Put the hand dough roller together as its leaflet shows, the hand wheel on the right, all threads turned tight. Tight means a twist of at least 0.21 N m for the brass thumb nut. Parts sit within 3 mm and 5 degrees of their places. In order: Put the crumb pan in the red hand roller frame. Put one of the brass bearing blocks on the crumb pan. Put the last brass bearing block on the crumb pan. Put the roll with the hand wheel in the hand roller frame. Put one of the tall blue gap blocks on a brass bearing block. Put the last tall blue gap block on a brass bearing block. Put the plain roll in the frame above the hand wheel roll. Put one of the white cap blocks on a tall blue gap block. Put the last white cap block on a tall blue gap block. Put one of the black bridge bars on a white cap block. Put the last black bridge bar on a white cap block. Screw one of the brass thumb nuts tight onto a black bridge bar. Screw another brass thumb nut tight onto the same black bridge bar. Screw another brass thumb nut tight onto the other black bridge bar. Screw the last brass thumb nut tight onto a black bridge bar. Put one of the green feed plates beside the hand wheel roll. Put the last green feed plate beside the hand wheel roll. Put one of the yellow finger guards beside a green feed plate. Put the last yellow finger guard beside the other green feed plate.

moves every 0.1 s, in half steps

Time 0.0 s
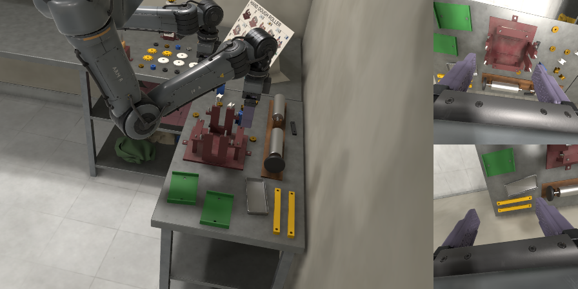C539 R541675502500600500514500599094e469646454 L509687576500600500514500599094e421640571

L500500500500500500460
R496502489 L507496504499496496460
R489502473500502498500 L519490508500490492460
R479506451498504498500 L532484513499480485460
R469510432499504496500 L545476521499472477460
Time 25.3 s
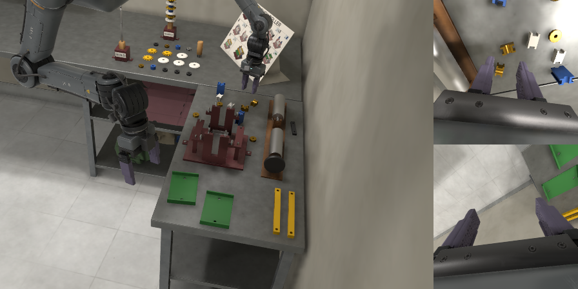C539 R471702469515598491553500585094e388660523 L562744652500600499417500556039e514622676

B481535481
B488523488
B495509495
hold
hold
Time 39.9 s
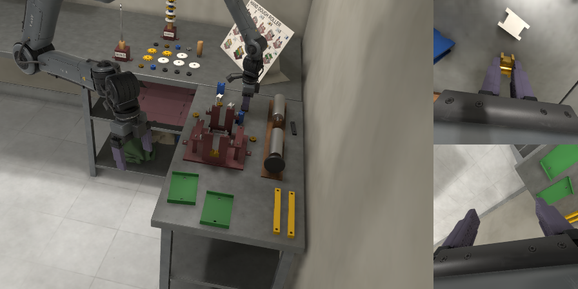C539 R465702479514598490556500583094e385660536 L560767651500600500510500599021e521635665

hold
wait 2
L500482498
L497464493e509466535
L488446479500502500500e511454545
L474436458
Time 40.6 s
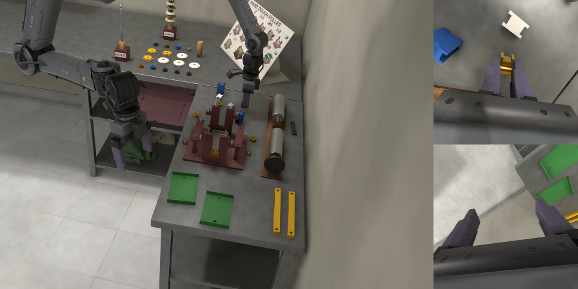C539 R465703479514598490556500583094e385660536 L559759649500600500511500599020e522629672

L465432442
L462432435500502500500
L461434431
L460436428
L457438430500502500500e510482500
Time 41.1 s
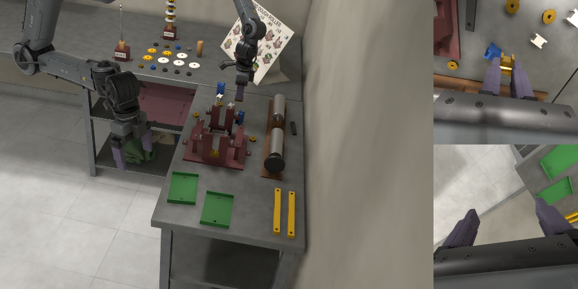C539 R465702479514598490556500583094e385660536 L549741631500600500512500599020e523620679

L458440428e514486493
L458442426500502502500e515494485
L456444426500502502500e517498477
L456446424500502500500
L458458428500502500500
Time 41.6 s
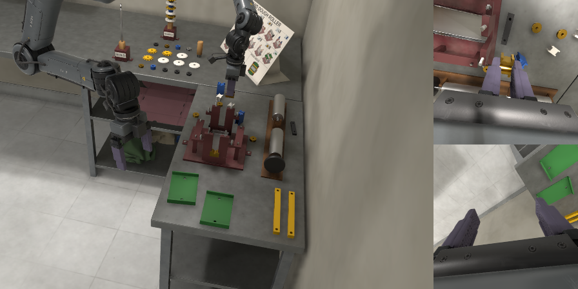C539 R465702479514598490556500583094e385660536 L537725611501600500514500599020e527619675

L468494447
L482526468
L491540486
L496538497
L502522502
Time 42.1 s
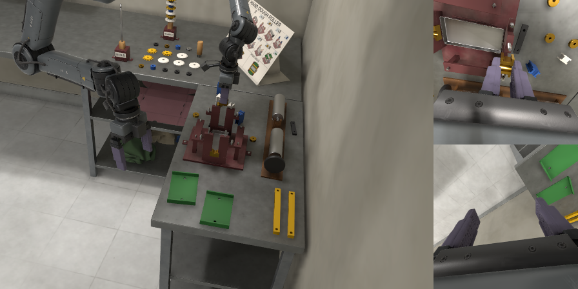C539 R465702479514598490556500583094e385660536 L532730603500600500514500599020e528624668

hold
L500500500500502500500
hold
hold
L502500500
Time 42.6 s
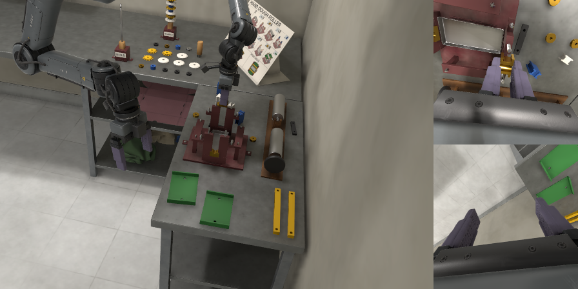C539 R465702479514598490556500583094e385660536 L532731603500600500515500599020e527625667

L504502499500498502500
L502506498
L500508500
L500508500
L500510500
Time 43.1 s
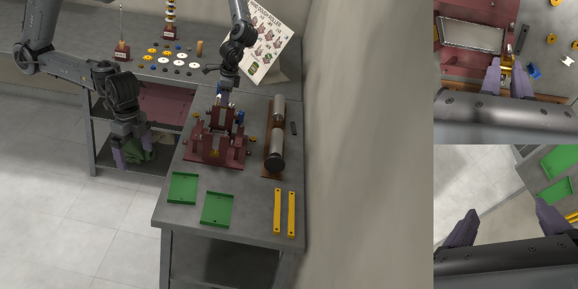C539 R465702479514598490556500583094e385660536 L532733602499600500514500599020e527625667

L500516500
L500522500
L500532500
L500540500e497514485
L500546500e498516481
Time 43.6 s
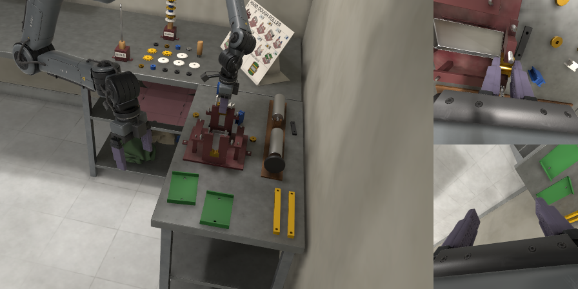C539 R465702479514598490556500583094e385660536 L532741603499600500514500599020e526629664

L500546500
L500540500
L500532500
L500522500
L500512500
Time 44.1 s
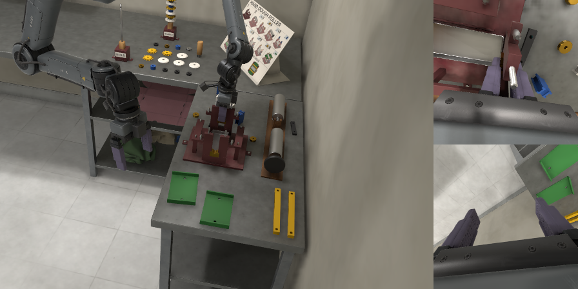C539 R465702479514598490556500583094e385660536 L532750603499600500514500599020e525633661

L500508500
L500506500
L500504500
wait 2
L500500500500500500510
L500500500500500500507
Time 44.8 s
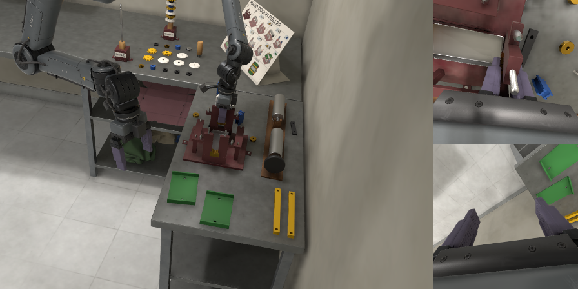C539 R465702479514598490556500583094e385660536 L532752603499600500514500599020e524634660

hold
hold
L500496500
L500480500
L500462500
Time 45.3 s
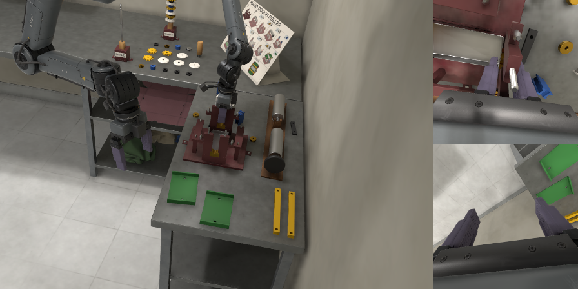C539 R465702479514598490556500583094e385660536 L532750602499600500514500599027e525633661

L500448500
L502438500e514470519
L502432500
L505430497502504500500
L520428490506520499500
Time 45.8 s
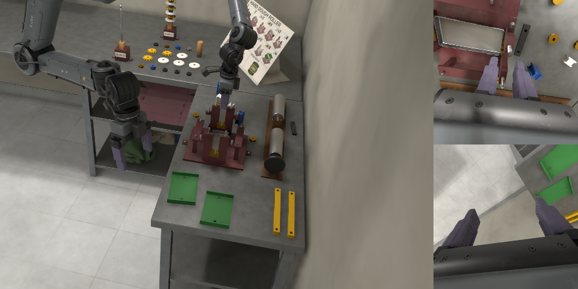C539 R465702479514598490556500583094e385661536 L533733602500600500515500599027e528625666

L543428480513536497540
L561448470517550495500
L570476465518560493500e537480420
L573496464518564489500
L577508465517564485500
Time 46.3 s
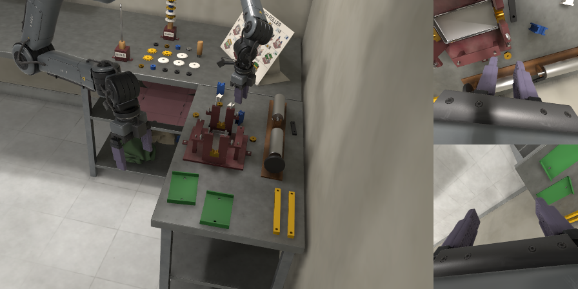C539 R465702479514598490556500583094e385660536 L547721596507599512554486583029e537619651

L575518462515562485500
L577524461514562482500
L578532459512564482500e507496448
L576538458508564481500e505496456
L576546456504564478500e501500464
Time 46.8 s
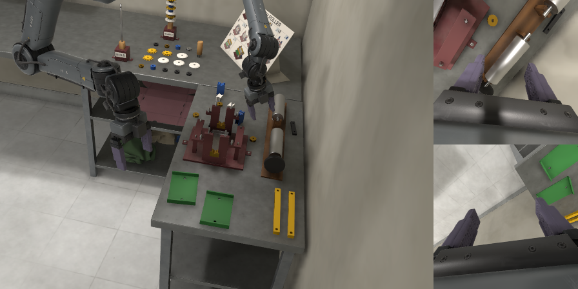C539 R465702479514598490556500583094e385660536 L570729584533594512589465530067e539619635

L574552458502562478500e495508464
L567558461500556482500e489518463
L556560467497546485500
L533552478498530489500
L512540490499514494500
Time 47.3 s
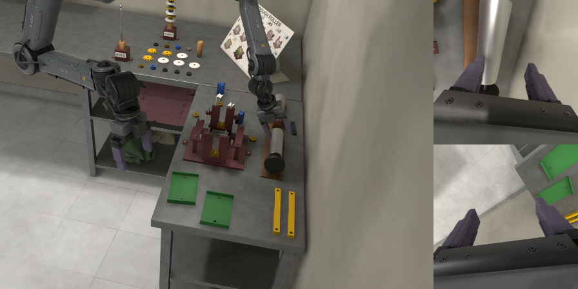C539 R465702479514598490556500583094e385660536 L587744574549587494586451488067e536624624

L501524496
L498508500498500500500
hold
hold
L498516502
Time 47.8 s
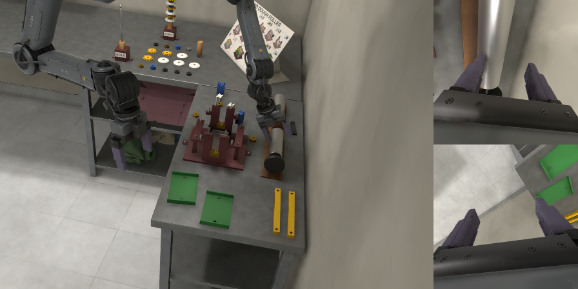C539 R465702479514598490556500583094e385660536 L587747574550586493585450487067e534627623

L497532504498500502500
L496544501
L500550502
L502544500
L502532500
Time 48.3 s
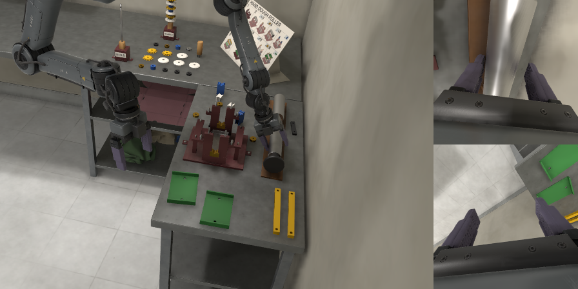C539 R465702479514598490556500583094e385660536 L587758574549587492586450487067e526636617

L500516500
hold
hold
L500500500500500500460
L498500500500500500460
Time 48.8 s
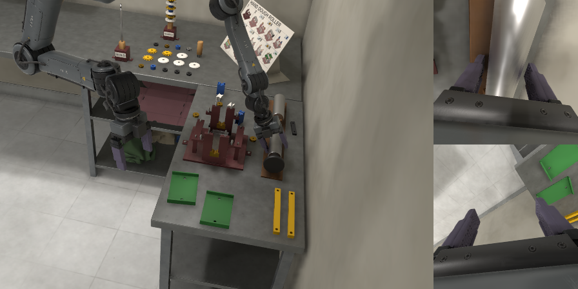C539 R465702479514598490556500583094e385660536 L587760574549587492586450487067e523639615

L498500500500500500460
hold
hold
L502500500500500500460
L502500500500500500490
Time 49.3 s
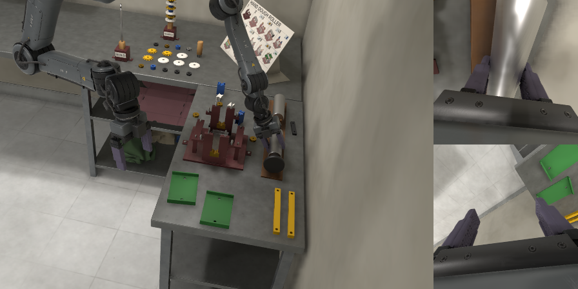C539 R465702479514598490556500583094e385660536 L586760574549587492586450487050e523639615

L502500500500500500490
L502500500500500500490
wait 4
L502484500
L502466500
L504444499
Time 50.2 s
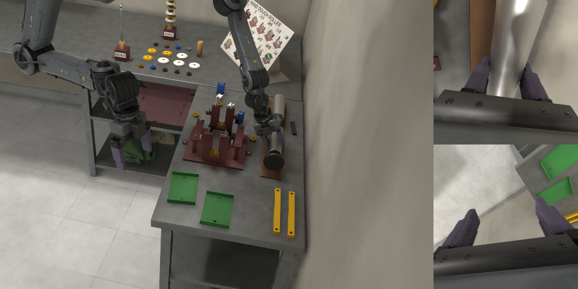C539 R465702479514598490556500583094e385660536 L586756575549587492586451487049e527636618

L500434498500500500500
L478422500501500506500
L453422499500500512500
L437428499501500516500
L424436501502500519500
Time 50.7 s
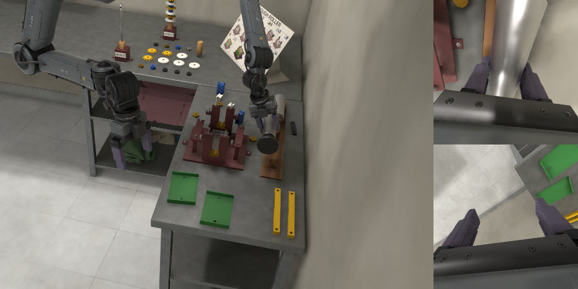C539 R465702479514598490556500583094e385660536 L574738576540592494591460486049e538621632

L416440501504500521500
L414444503503500523500
L412448502503498523500e509478518
L408452502503498525500e508480512
L402460500503500525500e504488509
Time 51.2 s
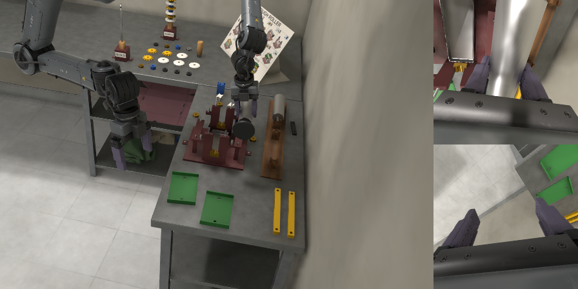C539 R465702479514598490556500583094e385660536 L550725577518598498597481486049e541614639

L402468502503500525500e501496506
L403486503503500525500e498506500
L414508503501500523500e493518494
L443532501501500515500e490526490
L476548499501500506500e487530485
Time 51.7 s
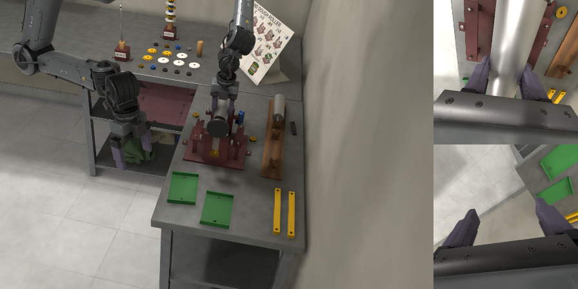C539 R465702479514598490556500583094e385660536 L529727577501600500599499486049e539617639

L498544500e488526487
L502530500e491516492
L502514500e496508497
L500500498e500502500
Le502498500
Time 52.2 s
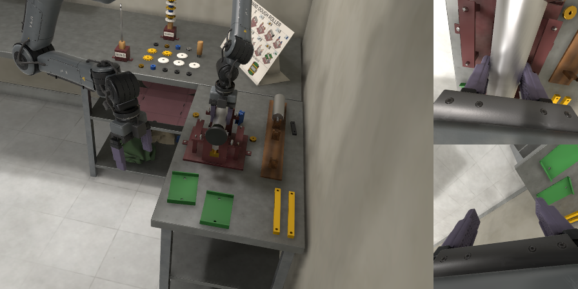C539 R465702479514598490556500583094e385660536 L529735577500600501599500486049e537622637

hold
hold
L500502500496500501500
L500508498
L500510502498500502500
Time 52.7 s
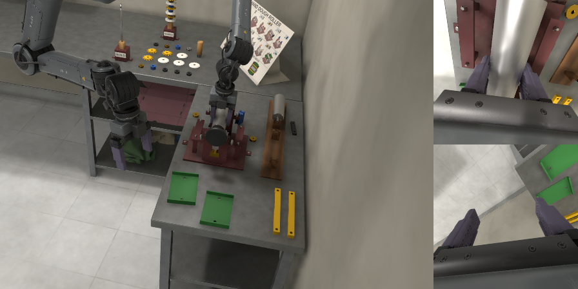C539 R465702479514598490556500583094e385660536 L529737577500600499599500486049e537623637

L500508498
L500512500
L500516498
L500526498
L502534500
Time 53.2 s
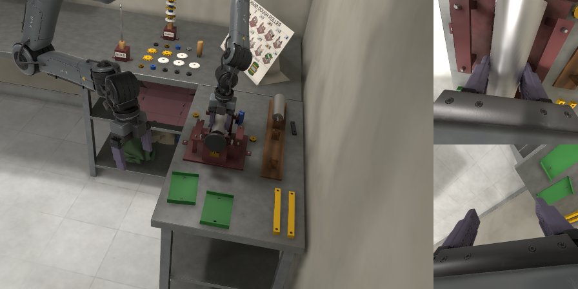C539 R465702479514598490556500583094e385660536 L529744577499600499599501486049e535626636

L502540502
L502540500
L500538498e488518481
L500532498e488518481
L502520500e492512490
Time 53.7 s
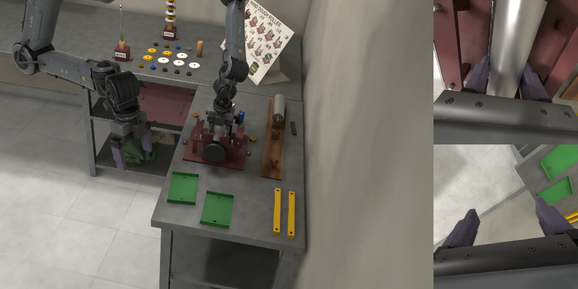C539 R465702479514598490556500583094e385660536 L529756577499600499599501486050e531632631

L500512500e495508493
L502506500e499504496
L502502498
L502498498
hold
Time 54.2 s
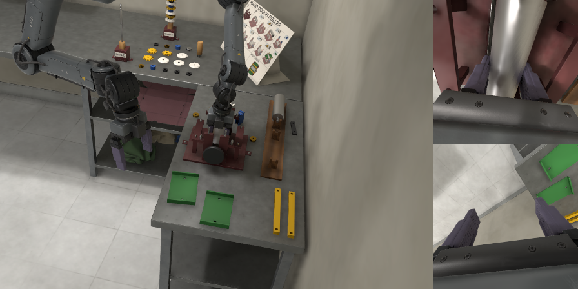C539 R465702479514598490556500583094e385660536 L528758577499600499599500486049e530634629

hold
L500500498498500500510
L500500498498500500507
hold
hold
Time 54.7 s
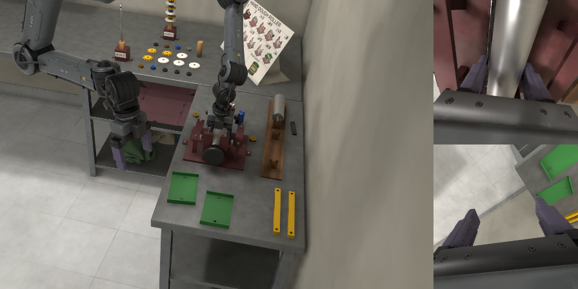C539 R465702479514598490556500583094e385660536 L529758577500600499599500486056e529634629

hold
hold
L500492502
L500474502
L502454502
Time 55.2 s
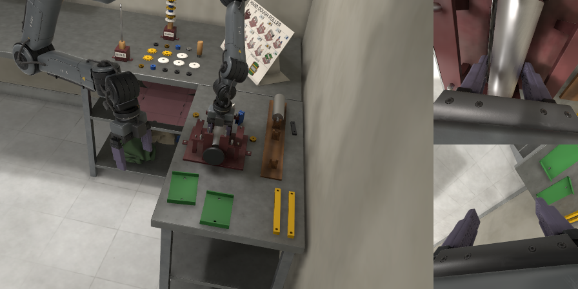C539 R465703479514598490556500583094e385660536 L529754577500600498599500486056e531633631

L501438504
L500424510500490500500
L501414527500478500500e524454554
L503416547500464502483e518452571
L505424566500450502500
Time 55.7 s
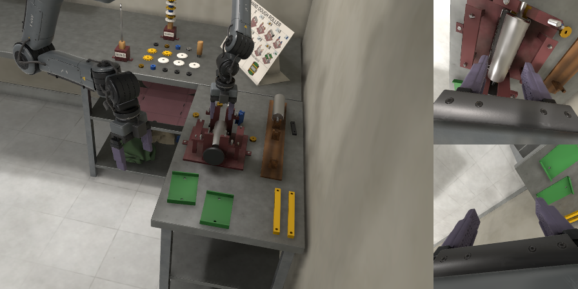C539 R465702479514598490556500583094e385660536 L529733585500600498600500507056e537622645

L504440578502440500500
L504456589502436500500
L503468595500436502500
L504478601500436502500
L504488601502438502500e465468589
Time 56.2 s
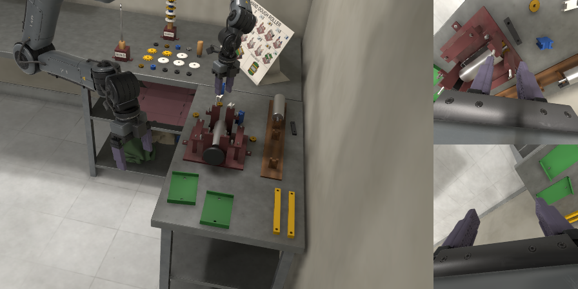C539 R465702479514598490556500583094e385660536 L530722610500600498578501562039e531614672

L503496603502444500500e461468582
L506500601500448500500e455468579
L505506603500452500500
L506512601500458500500
L504518601500464502500
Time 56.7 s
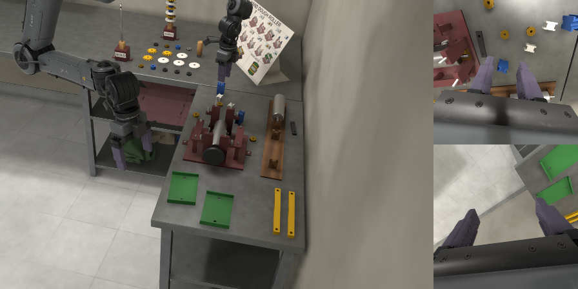C539 R465702479514598490556500583094e385660536 L532723636501600499546501589039e519605692

L504524601500468502500
L506528599500472500500
L507532597500478500500
L505538595500482500500
L504546591500486500500
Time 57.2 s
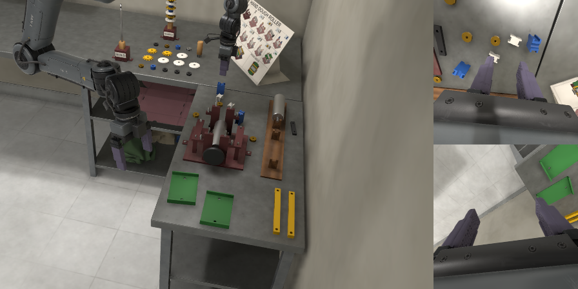C539 R465702479514598490556500583094e385660536 L533733666500600499521501598039e509601701

L503554584500490500500
L504562572500494500500
L503568556e515536478
L503562535
L503548515
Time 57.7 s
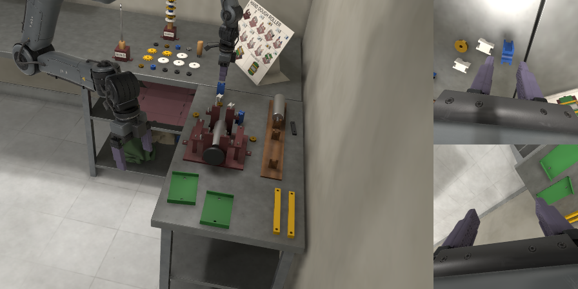C539 R465702479514598490556500583094e385661536 L534749681500600498517502599039e511609698

L499532506
hold
hold
hold
hold
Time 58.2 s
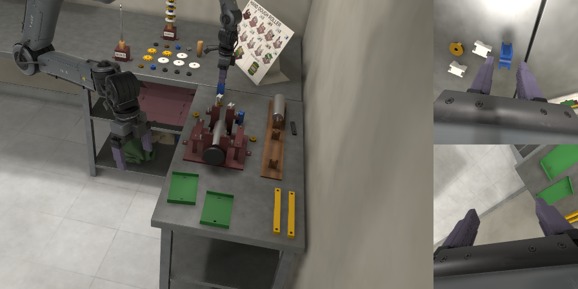C539 R465702479514598490556500583094e385661536 L534753681500600499517501599039e511612696

L498514498502496498500
L498526498504492499500
L498530498
L498528500
L498516502
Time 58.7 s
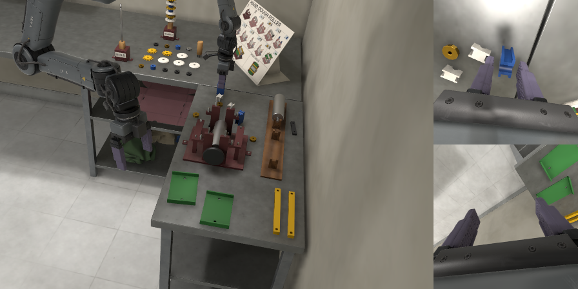C539 R465702479514598490556500583094e385661536 L534759681500600500514500599039e512618693

hold
L500500500
L500500500500500500461
hold
hold
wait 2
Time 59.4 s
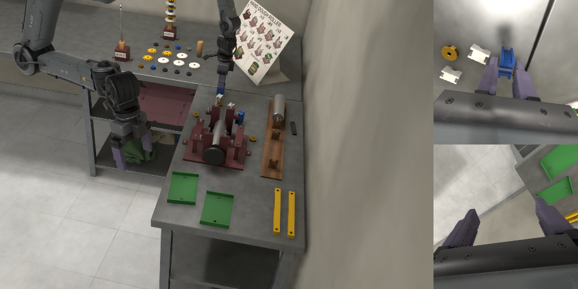C539 R465702479514598490556500583094e385661536 L533759681500600500514500599021e512618692

hold
hold
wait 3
L502482498
L506462493
L521448476500494500500
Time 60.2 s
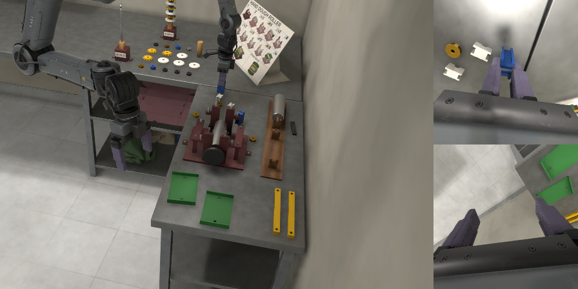C539 R465702479514598490556500583094e385661536 L534755680500600501514499599020e512615694

L540444453500490500500
L551450433500486500500
L554456423500484502500e529490479
L552462417500482502500e533500470
L553466413500482500500e531504468
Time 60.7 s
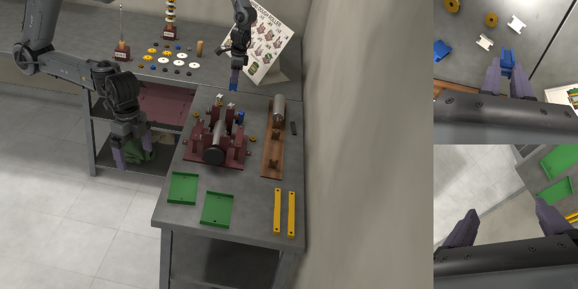C539 R465702479514598490556500583094e385660536 L547742662500600500500500600020e517610692

L545472409500482500500e532510462
L542472406500480500500e533512458
L536474403500480500500e534512454
L531476400500480500500
L523476399500480500500
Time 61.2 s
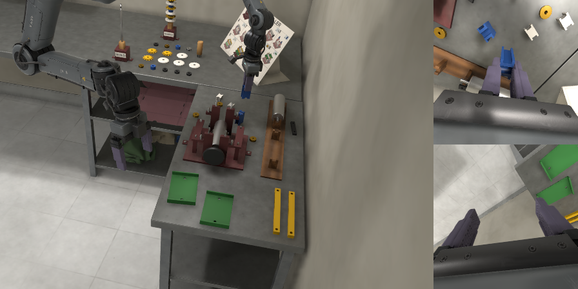C539 R465702479514598490556500583094e385661536 L558734636500600500481500598020e526614680

L517478397500480500500
L511480398500480500500
L503480396500480500500e525514436
L497480397500480500500e524512433
L493482396500482500500e516524434
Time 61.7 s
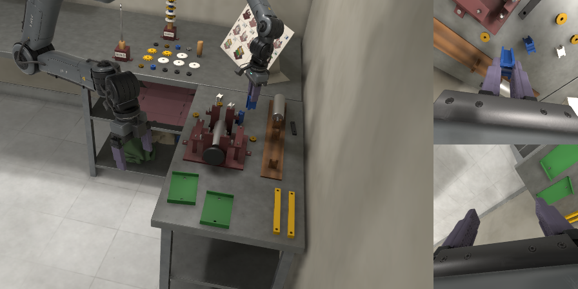C539 R465702479514598490556500583094e385660536 L560729608500600500462500593020e533618663

L488486400500482500500e494552442
L482488407500484500500e468582447
L477488412500484500500e449596442
L475490415500484500500e440596433
L480494430500486500500e446574436
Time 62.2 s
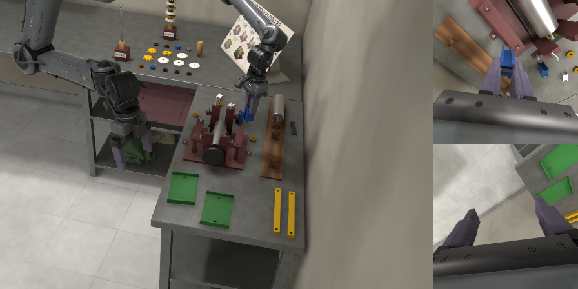C539 R465702479514598490556500583094e385660536 L555725582500600500448500586020e524639646

L485496452500490500500e461548451
L493498474e477524473
hold
hold
hold
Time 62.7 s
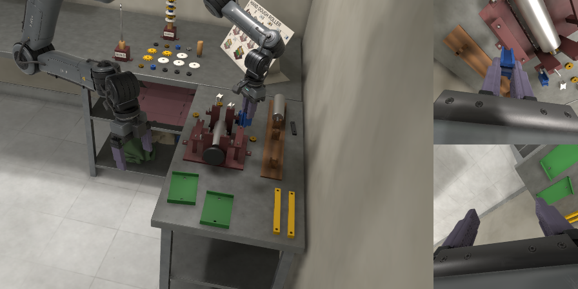C539 R465702479514598490556500583094e385660536 L553725575500600500444500583020e519646639

hold
B498505493
B494518478
B490533461
B486544448
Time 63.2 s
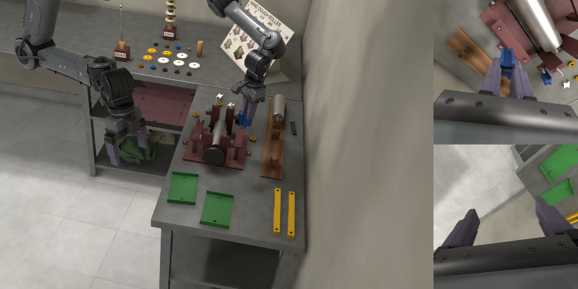C539 R461702482514598489560500580094e383660547 L553725574500600500448500586020e523646640

B485548443
B485546445
L500498498 B488538454
B492525470
B496511487
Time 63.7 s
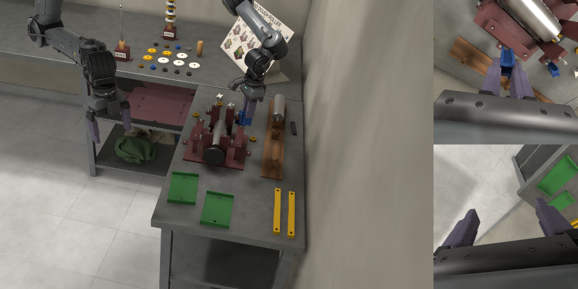C539 R444703504512598487575500566094e381660579 L553724576500600500467500594020e535646645

B495509488
B488519473
B480532455
B475541444
B474544442
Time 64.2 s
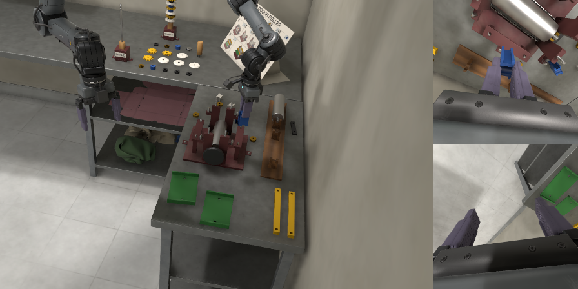C539 R432702518510599486582500557094e379660601 L549725576500600500479500598020e541646648

B476539448
B482529461
B491515480
B498504494
B499501497
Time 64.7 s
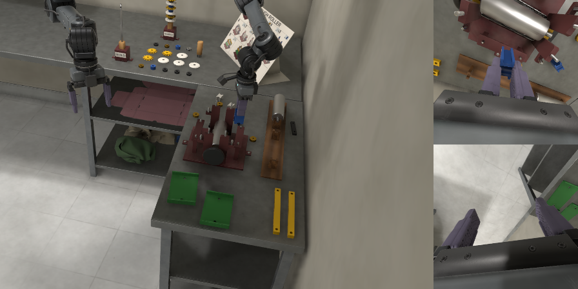C539 R423703535508598484589500546094e380660624 L546724578500600500491500600020e546646650

B496503494
B494505492
B495505492
B497503494
hold
